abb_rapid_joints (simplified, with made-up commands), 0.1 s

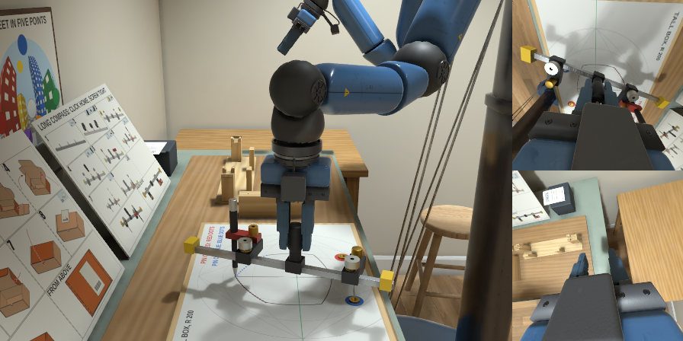R joints 9 -1 144 6 -107 -6, 458 -257 319, 59 0 -80, 0 -100 0, 40. L joints 46 33 65 0 -98 35, 458 609 130, 0 0 -100, 99 -15 0, 23. Torso joints 826. Base. Camera 495 1310 475, 3 -95 -32, -100 -3 -1
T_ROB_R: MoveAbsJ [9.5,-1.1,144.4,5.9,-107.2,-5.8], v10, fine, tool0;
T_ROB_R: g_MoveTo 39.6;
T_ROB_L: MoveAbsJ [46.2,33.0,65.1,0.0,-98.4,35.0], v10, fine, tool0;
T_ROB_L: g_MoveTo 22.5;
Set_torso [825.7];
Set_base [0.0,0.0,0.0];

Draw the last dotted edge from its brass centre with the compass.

T_ROB_R: MoveAbsJ [9.3,-0.9,144.3,5.8,-107.3,-5.7], v10, fine, tool0;
T_ROB_L: MoveAbsJ [46.0,32.5,65.1,0.0,-98.0,34.7], v30, fine, tool0;
T_ROB_L: g_MoveTo 0.0;
Set_base [-0.1,0.0,0.0];
